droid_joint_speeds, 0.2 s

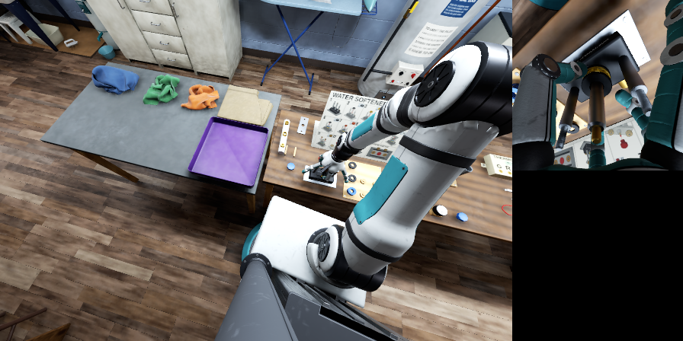R joints -4 31 131 0 18 -4, 443 25 879, 1 0 -100, 99 14 1, 52, tips 0 -34 146, 101 -33 138, 19 27 146, -20 27 147, -101 -33 138. Torso joints 752. Base. Camera -3 209 1674, 37 15 -92, 38 -93 0

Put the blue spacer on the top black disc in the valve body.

[0.04, -0.41, 0.09, -0.01, 0.32, 0.01, 0.67, 0.000, 0.000, 0.000, 0.020, -0.007, -0.012, 0.000, 0.000, 0.000, 0.000, 0.000, 0.000, -0.020, -0.007, -0.012, 0.000, 0.000, 0.000, 0.00]
